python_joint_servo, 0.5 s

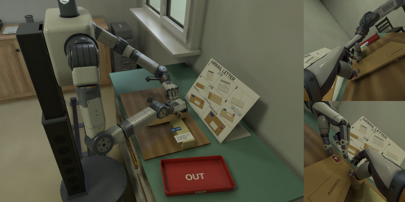R joints -3 18 -19 103 14 -28 3, 541 -133 53, 46 17 -87, 81 30 50, 20, tips 15 29 125, 24 64 126, 7 64 126, -10 40 66, -21 39 59. L joints 48 24 -80 68 -32 40 75, 514 -57 66, 1 -61 -79, -2 79 -61, 19, tips 15 -29 124, 21 -82 129, 7 -44 74, -10 -40 66, -23 -38 59. Torso joints 792. Base. Camera 58 -1005 854, 27 76 -60, 95 -32 2
right.servo_j([-0.054, 0.321, -0.327, 1.805, 0.239, -0.480, 0.052])
right.gripper.move(0.020)
right.move_thumb(0.015, 0.029, 0.125)
right.move_index(0.024, 0.064, 0.126)
right.move_middle(0.007, 0.064, 0.126)
right.move_ring(-0.010, 0.040, 0.066)
right.move_little(-0.021, 0.039, 0.059)
left.servo_j([0.838, 0.424, -1.395, 1.183, -0.557, 0.707, 1.310])
left.gripper.move(0.019)
left.move_thumb(0.015, -0.029, 0.124)
left.move_index(0.021, -0.082, 0.129)
left.move_middle(0.007, -0.044, 0.074)
left.move_ring(-0.010, -0.040, 0.066)
left.move_little(-0.023, -0.038, 0.059)
torso.move(0.792)
base.move(0.000, 0.000, 0.000)

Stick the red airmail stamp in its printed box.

right.servo_j([-0.053, 0.319, -0.332, 1.782, 0.240, -0.457, 0.049])
right.move_little(-0.020, 0.039, 0.059)
left.servo_j([0.952, 0.404, -1.560, 1.210, -0.655, 0.588, 1.483])
left.gripper.move(0.025)
left.move_thumb(0.015, -0.029, 0.125)
left.move_index(0.021, -0.095, 0.128)
